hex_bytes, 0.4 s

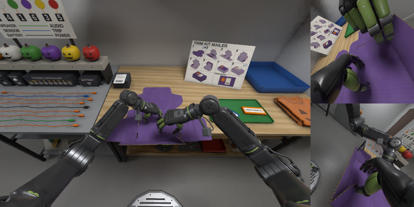R 60 489 294, -18 98 2, -98 -18 8, 49, tips 16 15 124, 24 80 126, 6 79 125, -10 40 66, -22 39 60. L -14 556 401, 0 100 0, -95 0 -31, 50, tips 15 -14 124, 24 -80 126, 6 -80 125, -10 -40 66, -21 -39 59. Base. Head 0 46. Camera 574, 0 72 69, 100 0 0

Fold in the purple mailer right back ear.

4BE5F76115E47DB86D7AC8008008008008008008008008008008008008008008008338036477FE8027547238007FC8007F78167F980D7FD803800800800800800800800800800800800
